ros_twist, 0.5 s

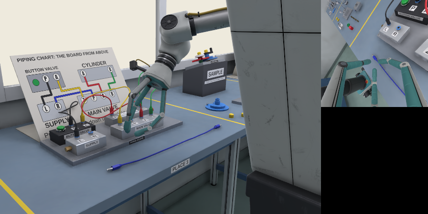R 546 -177 894, -7 64 -76, 18 -75 -64, 25, tips 0 -19 200, 16 10 199, -16 10 199. Base. Camera -70 268 1187, 71 -64 -29, -67 -75 1

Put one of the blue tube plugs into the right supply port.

twist: {linear: {x: -0.016, y: 0.022, z: -0.049}, angular: {x: 0.15, y: 0.10, z: -0.12}}
gripper: {position: 0.025}
thumb: {thumb_x: 0.000, thumb_y: 0.000, thumb_z: 0.000}
index: {index_x: 0.000, index_y: 0.000, index_z: 0.000}
middle: {middle_x: 0.000, middle_y: 0.000, middle_z: 0.000}
cmd_vel: {linear: {x: 0.000, y: 0.000}, angular: {z: 0.000}}
